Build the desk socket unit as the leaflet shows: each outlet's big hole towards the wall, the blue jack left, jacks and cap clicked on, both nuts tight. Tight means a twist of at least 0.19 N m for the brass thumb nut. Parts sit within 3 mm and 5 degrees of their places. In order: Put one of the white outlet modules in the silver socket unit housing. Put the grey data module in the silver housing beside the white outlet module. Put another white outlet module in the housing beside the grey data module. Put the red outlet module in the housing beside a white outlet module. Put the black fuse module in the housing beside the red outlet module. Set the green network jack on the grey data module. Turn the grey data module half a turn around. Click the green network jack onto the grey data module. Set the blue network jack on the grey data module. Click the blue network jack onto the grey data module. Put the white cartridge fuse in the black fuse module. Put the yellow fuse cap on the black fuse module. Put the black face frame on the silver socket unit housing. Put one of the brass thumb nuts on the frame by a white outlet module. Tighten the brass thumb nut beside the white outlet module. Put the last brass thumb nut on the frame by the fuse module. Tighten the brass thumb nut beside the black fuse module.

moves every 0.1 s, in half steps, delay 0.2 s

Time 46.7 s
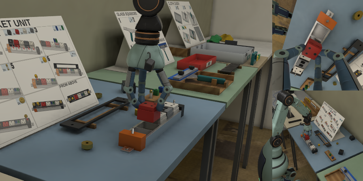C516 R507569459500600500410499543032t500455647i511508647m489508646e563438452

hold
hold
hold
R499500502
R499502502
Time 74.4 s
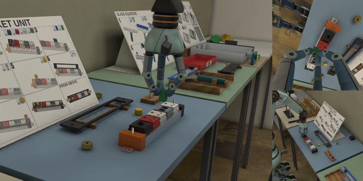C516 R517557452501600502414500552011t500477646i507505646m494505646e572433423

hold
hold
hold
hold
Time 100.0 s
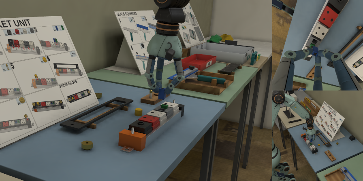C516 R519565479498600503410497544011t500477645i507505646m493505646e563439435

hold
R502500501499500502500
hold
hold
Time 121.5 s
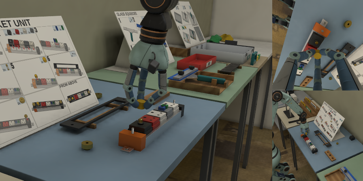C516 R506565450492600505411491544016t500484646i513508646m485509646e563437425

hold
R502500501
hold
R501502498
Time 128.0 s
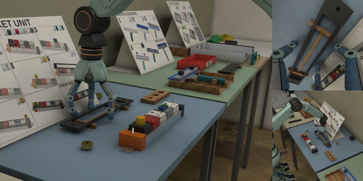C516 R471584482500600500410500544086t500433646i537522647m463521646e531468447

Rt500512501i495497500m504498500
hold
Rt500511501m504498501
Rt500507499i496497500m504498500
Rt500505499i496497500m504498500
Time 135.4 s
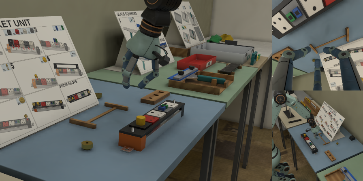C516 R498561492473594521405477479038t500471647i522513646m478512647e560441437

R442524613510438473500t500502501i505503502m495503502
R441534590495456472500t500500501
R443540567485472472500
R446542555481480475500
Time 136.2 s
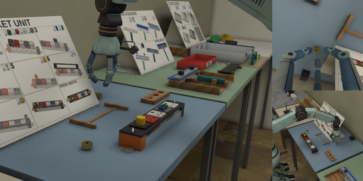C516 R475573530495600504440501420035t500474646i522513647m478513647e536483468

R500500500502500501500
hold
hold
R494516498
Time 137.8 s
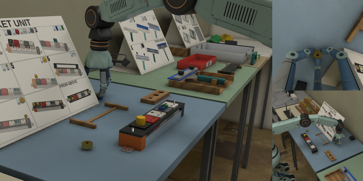C516 R471585531500600500442500418024t500480647i518510647m483510647e532500472

Rt500503498i495497497m505497497
Rt500507496i490494494m510494494
Rt500510495i487492493m512493492
Ri488493494m511493494
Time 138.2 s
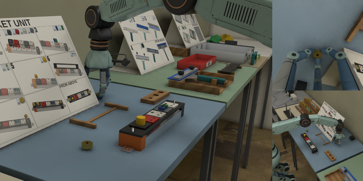C516 R471585531500600500442500418020t500481646i516509646m485509647e532500472

Rt500510496m511493494
Ri488493494
Ri488492494
Rm511492494
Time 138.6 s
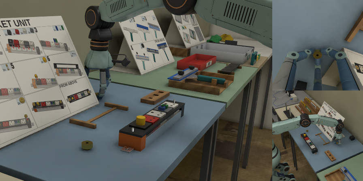C516 R471585531500600500442500418019t500482646i516509646m486509646e532500472

hold
R501498498t500511495i487492493m512492493
R509486494502500501500
R520476489503500502500
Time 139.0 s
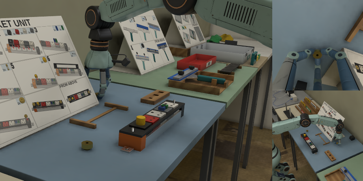C516 R471585531500600500442500418019t500481646i516509646m486508646e532500472

R543470477508498506500
R563472466510496510500
R582468457514496512500
R595466449516496512500
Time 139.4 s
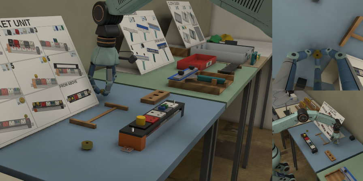C516 R478580528496600505443502418019t500481646i516509646m486508646e535486469

R602464442516496512500
R602466442516496512500
R602468442516490512500
R598470442515482506500
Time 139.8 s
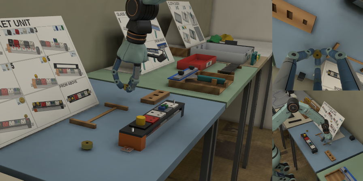C516 R498572517485597517445506417019t500481646i516509646m486508646e549458457

R596480443499480492500
R597496446474482472500i488491494m511491494
R583512456464486465500
R557520472471490472500
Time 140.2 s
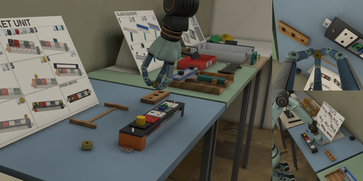C516 R520566505483597519456510411019t500481646i516509646m486508646e563442444

R533520484481496482500
R515510493490500490500
hold
hold
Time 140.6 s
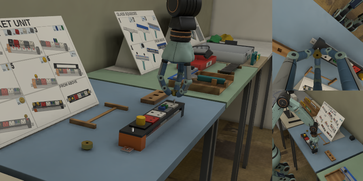C516 R532570499499600500462500407019t500481646i516509646m486508646e563444447

hold
R498506499503500500500
R497510498
R498510496503500500500
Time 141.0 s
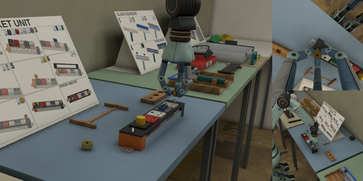C516 R532570499500600500462500407019t500481646i516509646m486508646e563444447

R498508499
hold
hold
R500500500
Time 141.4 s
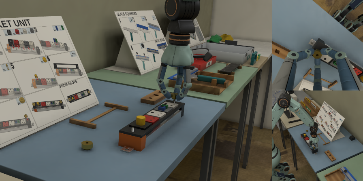C516 R531572499500600502462502407019t500481646i516509646m486508646e562445448

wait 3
R502502501
R502506501501500498500
R500508500i489490493
R498506499
R500506500
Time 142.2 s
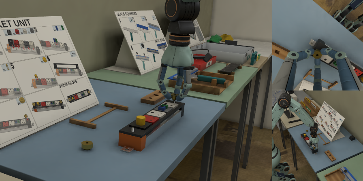C516 R532573499501600502462503407019t500481646i516509646m486508646e561445448

hold
R500498500
hold
hold
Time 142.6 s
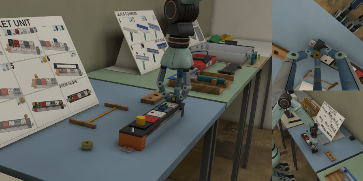C516 R531574499501600503462503407020t500481647i516508646m485508647e561445448

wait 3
Rt500507497i494495497m506495497
Rt500501500i499500500m501499500
Rt500498500i502501500m498501500
Rt500496500i503502500m497502500
R501500498
Rt500499500
R500500500m497502500
Ri501501500
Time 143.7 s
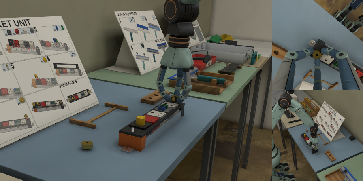C516 R532574499501600503462503407026t500477647i519510647m483510647e561445448

hold
Ri500501500
R500496500
R500488500
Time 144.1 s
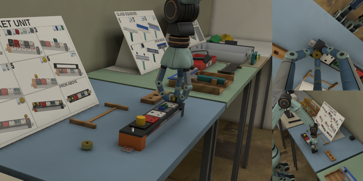C516 R532574499501600503462503407029t500477647i520511647m480511647e561445448

R500484500499500502500
R500482503496500502500
R502484504496482502500
R500492503497446500500
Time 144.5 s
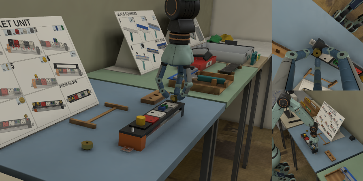C516 R531570499500600501462501407030t500477647i520511647m480511647e563444447

R500498500500422500500
R500500500500412500500
R500500500500428500500
R500502500500464500500
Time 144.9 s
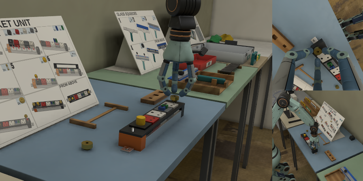C516 R532569499499600500505500400030t500477647i520511647m480511647e563444447

R500500500500490500500
R500500500
hold
Rt500505500i496498500m505497500
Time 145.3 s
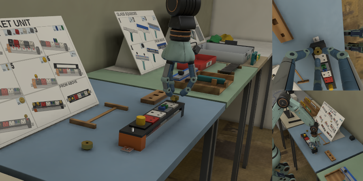C516 R531569499499600500529500404030t500477647i520511647m480511647e563444447

R500502500
R500502500500500497500t500505500i496497500m505497500
R500504500t500502499i498499499m502499499
R500506500500500500500t500505498i494496497m507496497
R500510500t500502499i498499499m503499499
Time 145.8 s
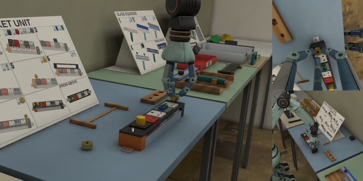C516 R532570499500600500529500404020t500482647i516509647m484509647e563444447

R500510500500522500500t500505498i494497497m506497497
R500508500500564500500t500504498i494497498m507496497
R500506500500596500500t500505498i493497498m508495496
R502506501500608500500i495498498m507494496
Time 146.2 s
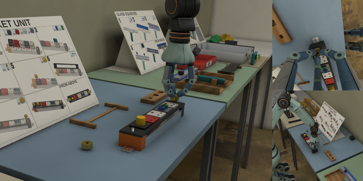C516 R532571499500600500523500403012t500486645i513506644m488507645e562445448

R503506500500612500500t500505498i496498498m507493496
R503506500500612500500t500506498i497498498m508492495
R501506498500612500500
R502506497500612500500t500505498m507492496
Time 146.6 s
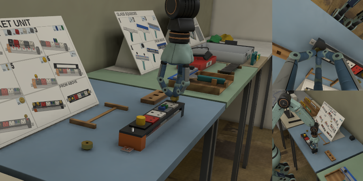C516 R531571499500600500440500420005t500487645i505503641m491509645e562445448

R502506497498610499500t500504498i501501501m506493496
R501506496498610499500t500503499i503502502m504494497
R501506496500610500500t500502499
R501506496499612502500i503502502m503495498
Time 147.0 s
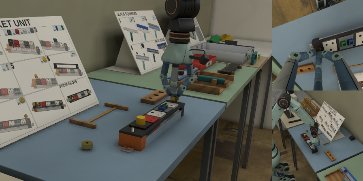C516 R532571500500600501400500491004t500487645i504502641m491509645e562445448

R500506497499612502500t500502499m503496498
R500506497500612500500
R498506496500610500500m504496498
R498506496499608502500t500503499i499500499m505495497
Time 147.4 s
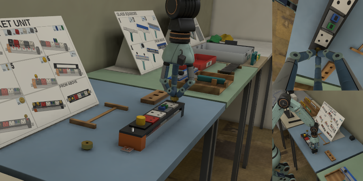C516 R532571500500600500420500560007t500487645i507504643m490508645e562445448

R497506498499608502500i499499499
R497506498500610500500
R497506498500610500500t500503499m506495497
R496506499502612501500
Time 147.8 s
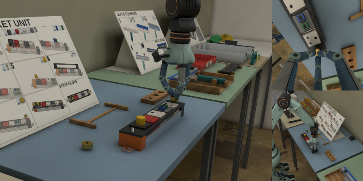C516 R532571499500600500491500600007t500487645i507504643m489508645e562445448

R496506499502612501500
R497506500502612501500
R496506502502610501500
R496506502502610501500
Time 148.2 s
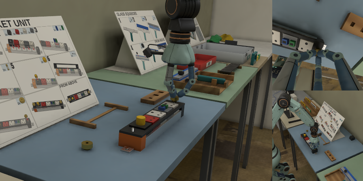C516 R532571499501600500575499566006t500488645i507504642m490509645e562445448

R498506503502612501500t500502499i501501500m504494497
R498506503502612501500
R498506503500612500500i501501501
R500506503500612500500i499499500m505494497
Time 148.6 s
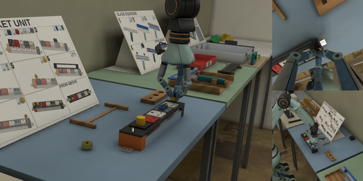C516 R532571499500600500599500489007t500488645i507504642m490509645e562445448

R500506503502588501500t500504498i497498499m507493496
R500506503502544501500i497498498
R500506503500514500500
Rm505493497
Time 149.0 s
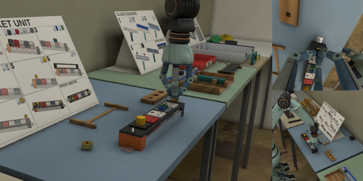C516 R531571499500600500569500427006t500488644i506503642m491510645e562445448

Rt500503499i501501501
R503502502
R503496502
R502492501501478498500
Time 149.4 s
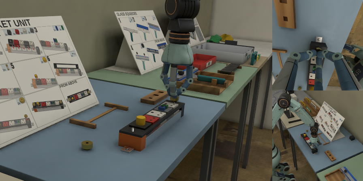C516 R531571499500600500567500426005t500488644i505503641m491510645e562445448

R500492503500436500500t500503499i501501501m505494497
R500496503500404500500t500496502i508504504m497500501
R500500500500392500500i507504504m494503503
R498500499500408500500
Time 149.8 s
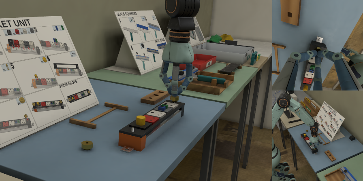C516 R532570499500600500587500451002t500490644i507504643m493504643e563444448

R500500500500452500500
hold
hold
R500500500500500500500
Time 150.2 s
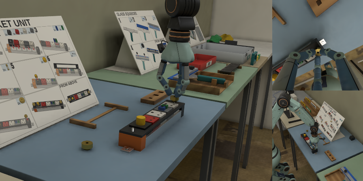C516 R532570499500600500600500502014t500485646i513507646m487507646e563444448

hold
R500498500500492500500
R500498500500454500500
R500500500500414500500
R500500500500394500500
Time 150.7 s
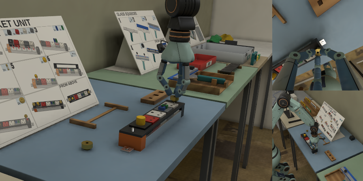C516 R532570499500600500600500509014t500485646i513507646m487507646e563444447

R500500500500392500500
R500500500498390499500
R500500500498390499500
R500500500500394500500
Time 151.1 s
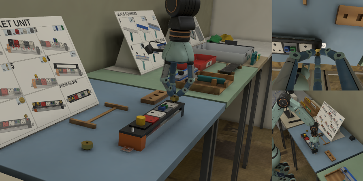C516 R532570499500600501572500570014t500485646i513507646m487507646e563444447

R500500500500392500500
R500500500498392499500
R500500500498392499500
R500500500500390500500
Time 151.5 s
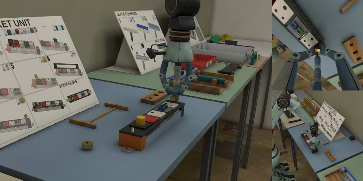C516 R532570499500600501496499600014t500485646i513507646m487507646e563444447

R500500500500392500500
R500500500498392499500
R500500500498392499500
R500500500500392500500
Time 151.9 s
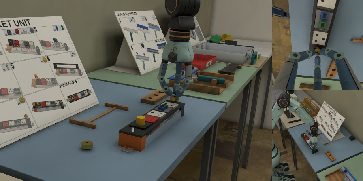C516 R532570499500600500417500556014t500485646i513507646m487507646e563444447

R500500500500392500500
R500500500500392500500
R500500500500392500500
R500500500498390499500
